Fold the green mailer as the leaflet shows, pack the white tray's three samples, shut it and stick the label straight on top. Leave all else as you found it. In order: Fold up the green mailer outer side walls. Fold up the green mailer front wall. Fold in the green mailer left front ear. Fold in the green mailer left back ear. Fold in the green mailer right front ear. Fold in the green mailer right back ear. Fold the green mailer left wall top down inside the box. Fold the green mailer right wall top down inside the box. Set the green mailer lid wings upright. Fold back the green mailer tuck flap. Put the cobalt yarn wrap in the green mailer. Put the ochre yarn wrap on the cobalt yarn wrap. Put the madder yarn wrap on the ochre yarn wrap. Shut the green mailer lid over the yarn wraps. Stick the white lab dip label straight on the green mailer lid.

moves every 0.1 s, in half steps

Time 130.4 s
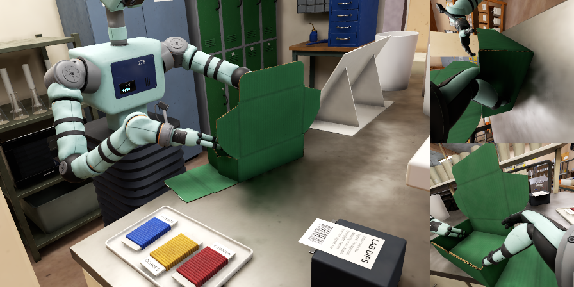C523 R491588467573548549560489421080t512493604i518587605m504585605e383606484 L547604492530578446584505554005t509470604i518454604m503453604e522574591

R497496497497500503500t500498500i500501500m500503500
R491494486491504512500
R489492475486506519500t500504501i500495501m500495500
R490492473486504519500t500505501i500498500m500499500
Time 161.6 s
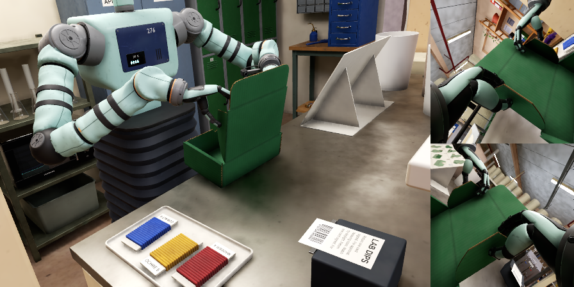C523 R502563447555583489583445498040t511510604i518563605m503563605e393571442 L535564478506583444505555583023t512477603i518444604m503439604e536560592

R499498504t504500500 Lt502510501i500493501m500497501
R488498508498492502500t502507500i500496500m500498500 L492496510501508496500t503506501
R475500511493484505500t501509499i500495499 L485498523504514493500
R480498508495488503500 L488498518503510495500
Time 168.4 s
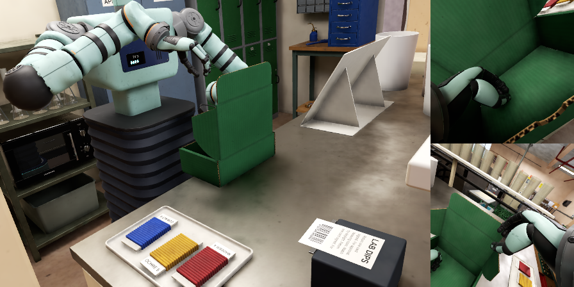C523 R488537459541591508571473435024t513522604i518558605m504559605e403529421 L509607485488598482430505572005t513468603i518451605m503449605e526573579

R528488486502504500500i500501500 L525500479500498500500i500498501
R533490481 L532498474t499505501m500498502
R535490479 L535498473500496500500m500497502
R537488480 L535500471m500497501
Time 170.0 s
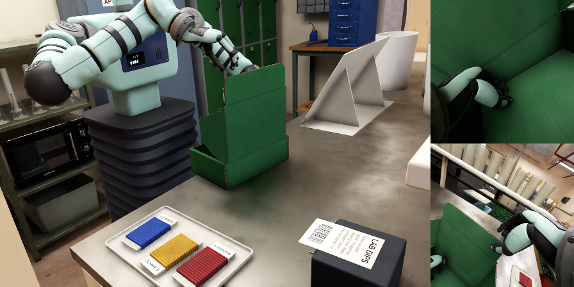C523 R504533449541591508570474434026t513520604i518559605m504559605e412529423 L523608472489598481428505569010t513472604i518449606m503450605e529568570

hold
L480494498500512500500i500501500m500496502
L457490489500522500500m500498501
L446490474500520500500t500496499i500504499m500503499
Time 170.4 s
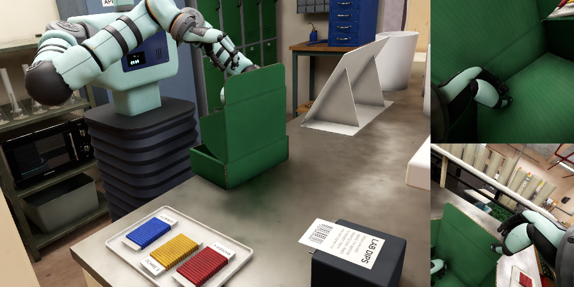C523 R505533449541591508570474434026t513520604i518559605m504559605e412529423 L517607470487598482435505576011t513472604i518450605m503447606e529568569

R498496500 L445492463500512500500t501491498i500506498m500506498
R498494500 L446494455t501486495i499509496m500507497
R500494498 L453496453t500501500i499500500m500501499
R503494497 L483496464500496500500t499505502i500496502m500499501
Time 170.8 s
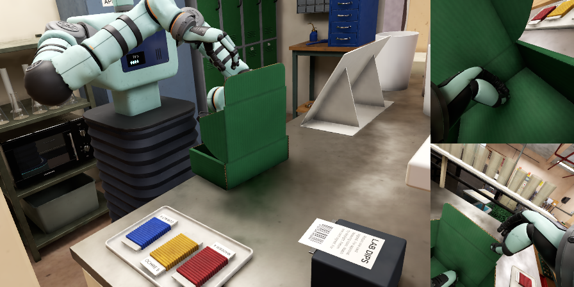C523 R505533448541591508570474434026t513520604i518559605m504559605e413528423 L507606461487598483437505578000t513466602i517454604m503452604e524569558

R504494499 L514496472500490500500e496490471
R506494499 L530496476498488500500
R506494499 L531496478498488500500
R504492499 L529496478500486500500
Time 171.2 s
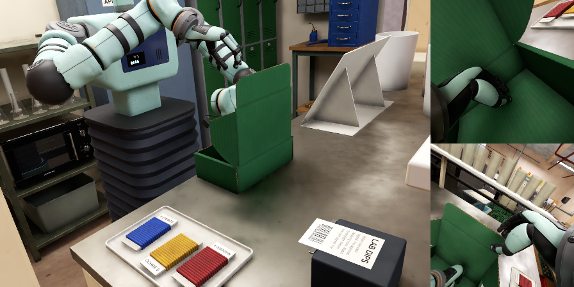C523 R506532447541591508570474434026t513520604i518559605m504559605e413528423 L513606455488598482430505572006t513470604i518451606m503451605e523567552

R502494498 L526498485500488500500t500501500i500499500m500499500
L514494519
R498496502 L506492559498498498500i500499500m500498500
L512492576t500501500i500499500
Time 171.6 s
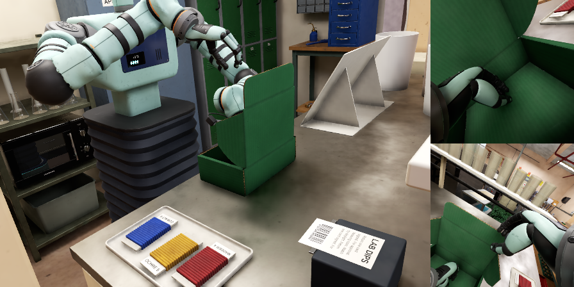C523 R506532447541591508570474434026t513520604i518559605m504559605e413528423 L516605461490598481427506569008t512471604i518450605m503450605e524568556

L524494577t500501500i500499500e528500568
L531496574t500501500i500499500
L530496566
R500498500 L518496541
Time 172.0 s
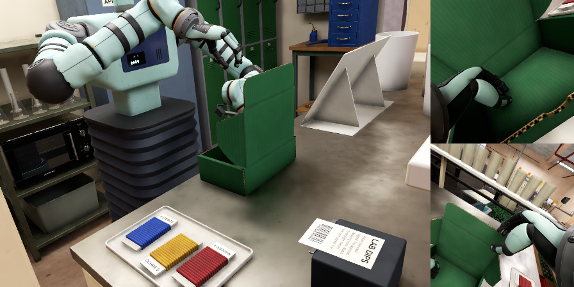C523 R507532447541591508570474434026t513520604i518559605m504559605e413528423 L523605476490598481427506568010t512472604i518449605m503449605e529568571

hold
hold
hold
hold
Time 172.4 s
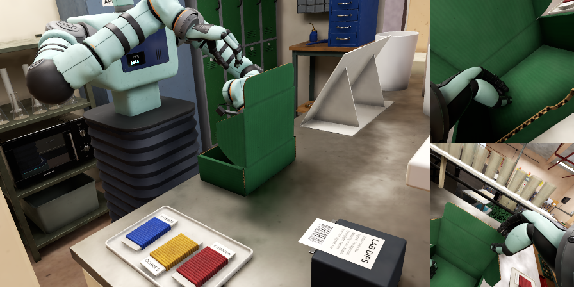C523 R507532447541591508570474434026t513520604i518559605m504559605e413528423 L523605476490598481427506569010t512472604i518449606m503449605e530568573

hold
R497496503 L500498502
hold
L500498500
hold
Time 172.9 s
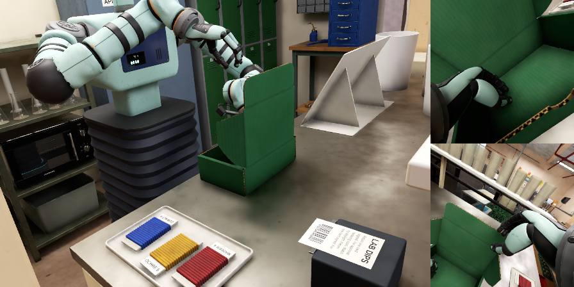C523 R507532447541591508570474434026t513520604i518559605m504559605e413528423 L523605476490598481427506569010t512472604i518449606m503449605e530568573

hold
R531500490 L496506501
R564502481 L494514501500498500500
R576508490500498500500t500504500i500497500m500499500 L496518501
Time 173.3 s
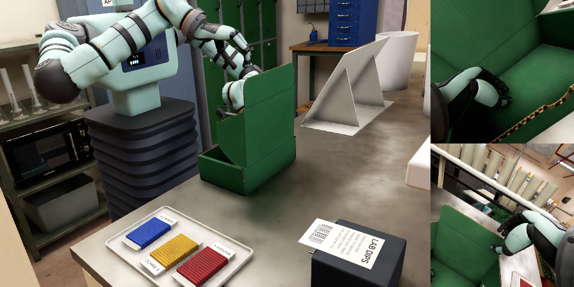C523 R513532444541591508570474434027t513520604i518559605m504559605e418528425 L523607476490598481427506568010t512472604i518449606m503449605e529569573

R573518502t500502500i500498500m500498500 L496516501
R546544506t500506499i500496499 L496512501
R517564506t501517495i500489497m500494498 L496512501
R502546500498500498500t500503500i500496500m500496500
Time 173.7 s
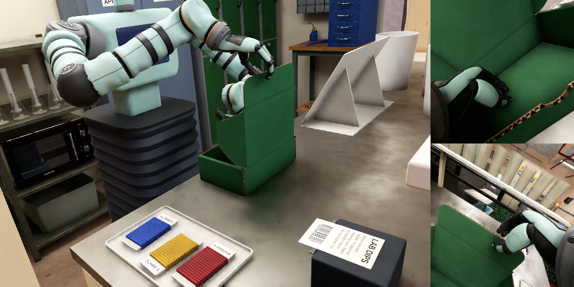C523 R524541445541591509571475434015t513527603i518554604m504556605e425534429 L522608475490598481427506568010t512471604i518449606m503449604e528570572

R498516500497500495500t500500501m500496500 Lt500501500
R498500502497500495500t499496502i500500501m500497501
R497498503497500495500t500500501i500497500m500496500
R490500508489500485500t500502500i500496500m500496500 Lt501501501m501499502
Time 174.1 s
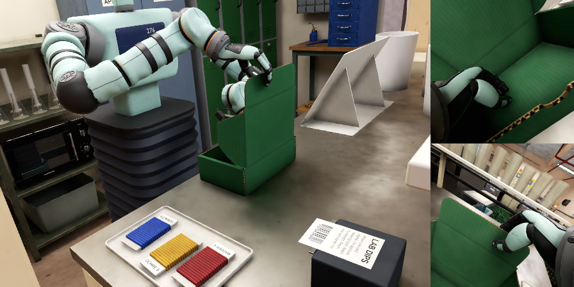C523 R524544445544590507570471435011t513528604i518551605m504552605e424537429 L522608475490598481427506568010t512472604i518449606m503449604e528570572

R483502513481498473500t500503500i500497500m500495500
R478506516480498471500t500504500i500496500m500496500 Lt501502501
R478508516480498471500i500496500m500496500
R481512514480498469500t500503500i500496500m500495500
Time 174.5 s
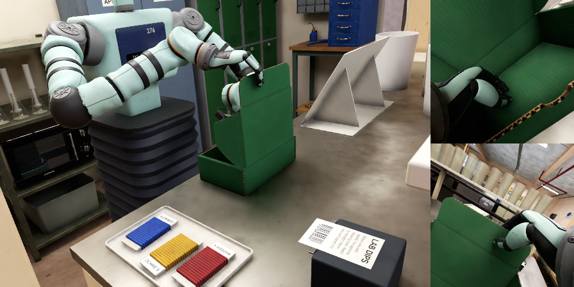C523 R520545448561579494563448442003t513531604i518547605m504546605e417546430 L523608476491598481427506568010t513472604i518449606m504450605e528569572

R482514515478496469500t500499500i500501500
R485518513478496471500t501509497i499493497m500498499
R487522512478496471500t502524489i498482492m500494496 Lm499498502
R488526510478496469500t504535479i498473485m501490493e464542517
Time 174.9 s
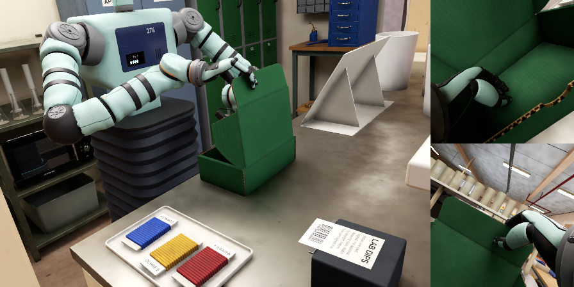C523 R517547451577562484550426454000t514534603i519547605m504544605e409556433 L523608476491598481427506568009t513472604i518449606m504450605e528569572

R490530508478496469500t504534478i497474485m501489493 Lt500503501
R495532505478496471500t503532479m500488492
R498538502477496472500m498488493
R501548496477494472500e478536526
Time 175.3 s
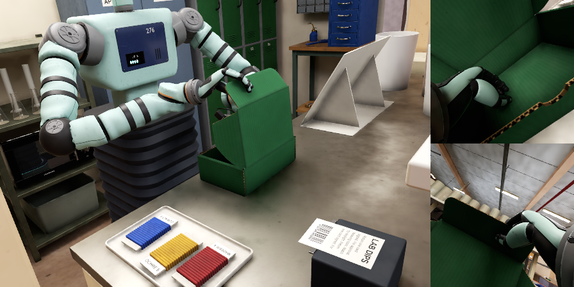C523 R515551453589539478532410470000t514539601i518548605m503547605e402565438 L522608476491598481427507568010t513471605i518449606m503449605e528570572

R503554495481492475500t503522486i498479489m501489494e485530523 Lt501504501
R502548500490496488500t500508496i499492497m496494497
R498536508500500502500t499500500i499501500m495498500
R499530506508502510500t501500499i499502500m497497499 Lm500498503
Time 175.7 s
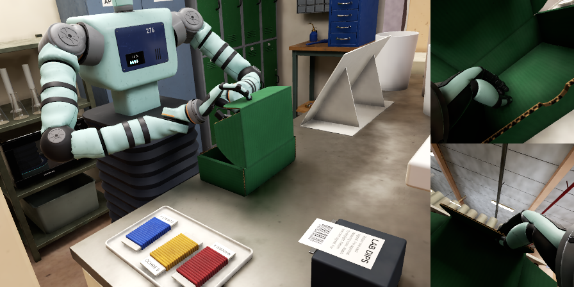C523 R514558454594526477522404480002t512537602i518549606m504554607e400570441 L522608475491598481427507568010t513472605i518449606m503449605e528569572

R500528502513500515500t502501499 L498514502502500502500
R500526500515500518500t502500499i500498499m500491497 Lt501504500
R497524503517500518500t502497500i500500499m500490496 L498514500m500498502
R473508519513500515500t501488501i500504498m500492495
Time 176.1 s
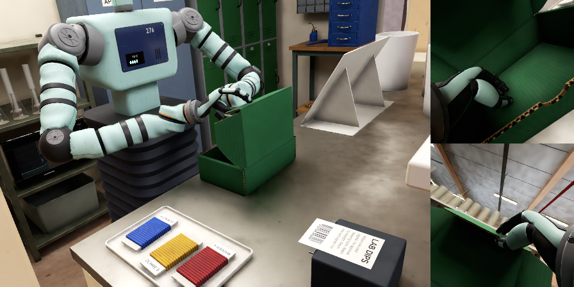C523 R513561456591536480530409472015t513534602i518555606m502567609e398570442 L522607476491598481427507568012t514474605i518449606m503449605e528569572

R448490532t501486502i500504498m500488494e462500498 Lt499501500
R428482527t500486502m500486494e446496494
R424484518t499494501i500501500m501489495e438494494 Lt499500500
R451490510t499499501i500499501m501492497 Lt499499500
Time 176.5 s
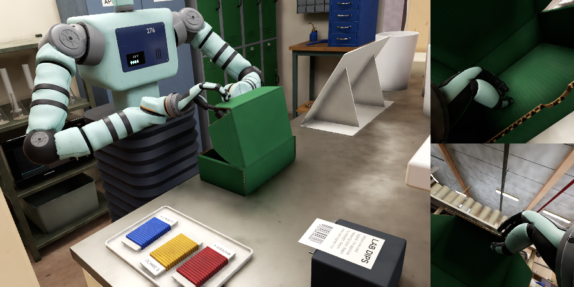C523 R499559462590540481533411469025t513519604i518559605m503556603e387570442 L522608475491598481427506568013t514475605i518449606m503450605e528569572

Rt499502500m501495498 Lt499498500
R500498500m500501501 Lm500497503
Rm500505503 Lt499498500
Lt498497500m500496503
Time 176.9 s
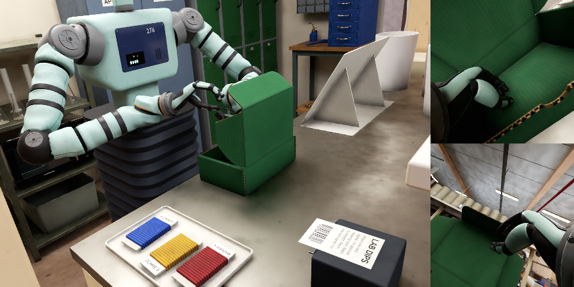C523 R497558462589540481534411469022t513521604i518558605m503554603e385570442 L522607475491598481427506568013t513475605i518449606m503450605e528569572

Rm500504502
R501500496 Lt498496500
R501500494 L498514502t498496499
hold
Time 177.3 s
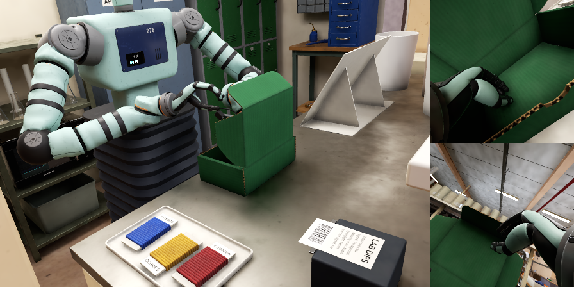C523 R497558462589540481533411469024t513521604i518558605m503557605e385570441 L522607476491598481427506568012t513473605i518449606m503449606e528569572

hold
Lt499498499m500496502
Lm500495503
R500498502e495516515
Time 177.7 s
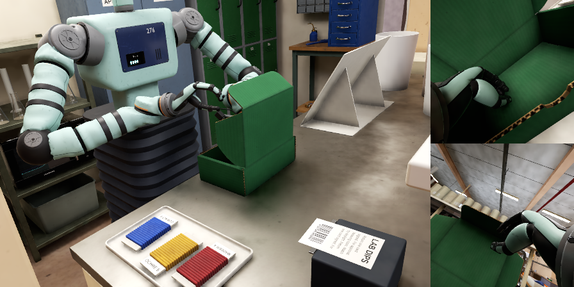C523 R497559462589540481534411469024t513521604i518558605m503558605e385570441 L522608475491598481427506568008t512470604i518449606m504450605e528569572

Re484546552 Lt500501500m500495503
Re478566581 Lm500494503
Re483568597
Re490560600 Lt501502501
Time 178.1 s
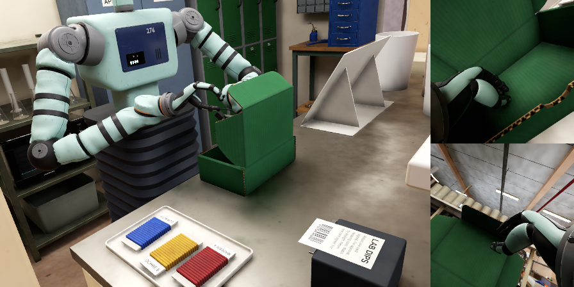C523 R497559462589541481534411469024t513521604i518558605m503558605e382582457 L522608475491598481427506568008t512470604i518449606m504450604e528570572

Re498550600 Lt501503501m500494504
Re503540597 Lm500494504
Re509532590 Lt501504501
Re511522572 Lt501504501
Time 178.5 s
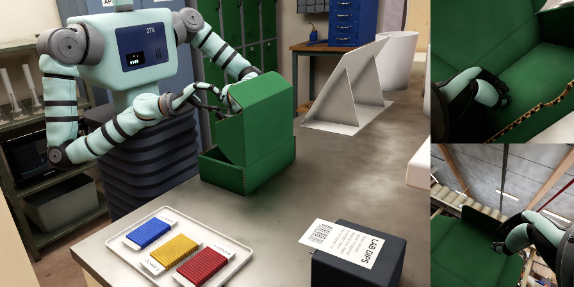C523 R497559462589541481534411469024t513521604i518558605m503558605e382591477 L522608475491598481427506568008t512470604i518449606m504450604e528569572

Lt501504501m500493504
Lt501504501
Lt500504501m499493504
R500498498
R498498498 Lt500505502m499493505
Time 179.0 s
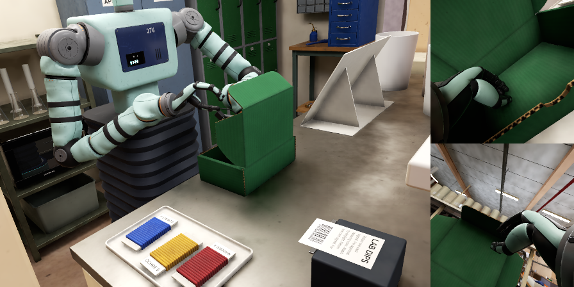C523 R497559462589540481533411469024t513521604i518558605m503558605e383592482 L522608475491598481427506568009t513471604i518449606m504449605e528570572

R488502487509498504500 Lt500505501
R475506474522494511500i500499500m500499500
R468508466529494517500
R467508464529494517500t500501500 Lm500492504
